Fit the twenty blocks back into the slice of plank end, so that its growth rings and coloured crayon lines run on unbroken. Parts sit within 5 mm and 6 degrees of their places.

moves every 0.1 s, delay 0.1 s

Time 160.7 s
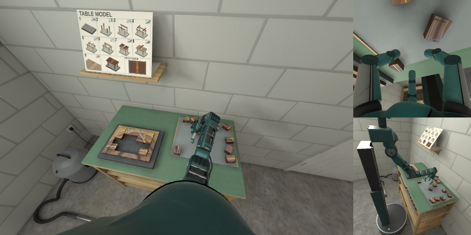C549 R541681360484597482534489407061t500461652i534520653m467519652e528630294

R534512494498516501500
R521515496499510500500
R510514498500505499500
R503511499
R500507499
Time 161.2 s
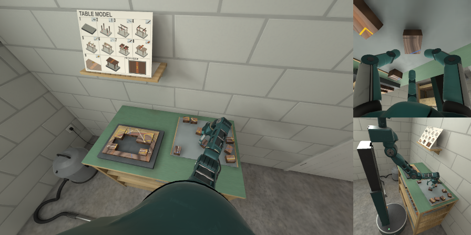C549 R551687358480597484517487402061t500461652i534520653m467519652e533628293

hold
hold
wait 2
R499506500
R499512500
R500515500
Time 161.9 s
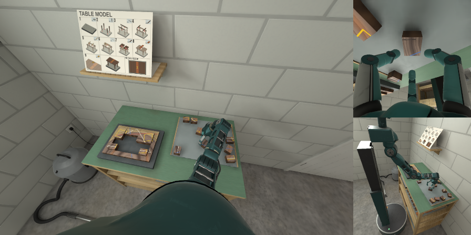C549 R551689357480597484518487402061t500461652i534520653m467519652e532629293

R500513500
R500510500
R500506500
hold
hold
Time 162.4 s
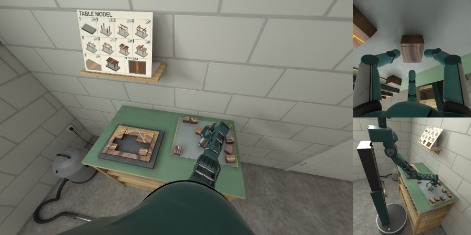C549 R551694358480597484518487402061t500461652i534520653m467519652e533628293

hold
Rt500508500i493496500
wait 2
Rt500503500i496498500
Rt500504500i494497499
Rt500506499i492495498
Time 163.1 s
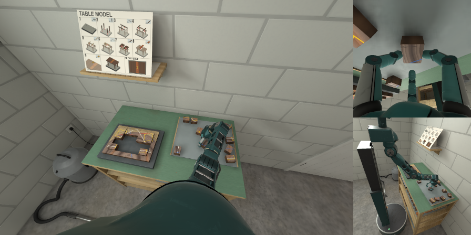C549 R551694358480597484518487402052t500468653i529516653m467519652e533628293

Rt500507499i490494498
Rt500508498i489493497
Rt500508497i487493495
Rt500509496
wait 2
R500493500
R500485500
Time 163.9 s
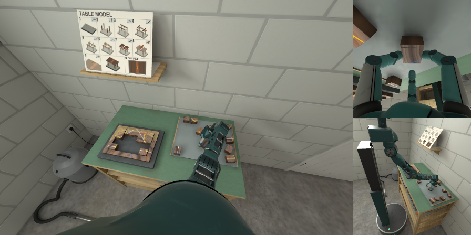C549 R551694357480597484518487402052t500468652i528516653m467519652e533628293

R500476500
R498472501500498500500
R494474505501492498500
R488478509502484496500
R479481514502474494500
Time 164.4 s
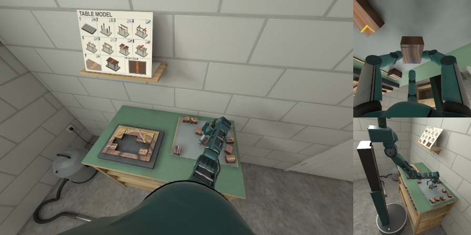C549 R549682359485597484528488405052t500468652i528516653m467519652e531628294

R471482518503465492500
R464484521504458490500
R461485522505454489500
R459488522505452489500
R458491521506451489500
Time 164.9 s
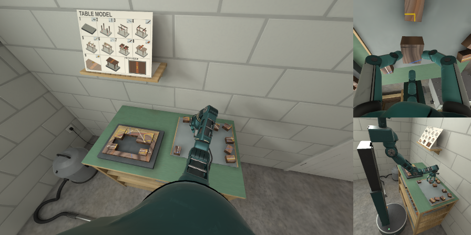C549 R534674368511599488578484439052t500468652i528516653m467519652e521624303

R457495519506451490500
R455497518506451490500
R454499517506451491500
R453500516506451491500
R452501514506451491500
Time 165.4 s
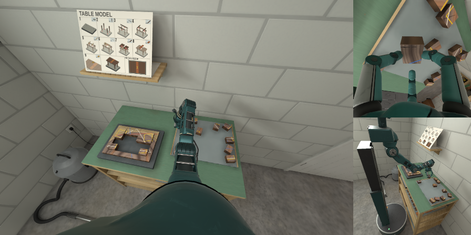C549 R510672380527594520592468525052t500468652i528516653m467519652e507622307

R450501513506451491500
R449502511506451492500
R449502509506451492500
R449501506506450492500
R448500504506450492500
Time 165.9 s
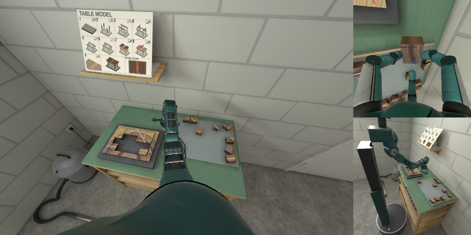C549 R484673386510587548536452580052t500468652i528516653m467519652e494621307

R449499501506450492500
R449498497505451491500
R450497494505451491500
R451497492505451490500
R453498489504451490500
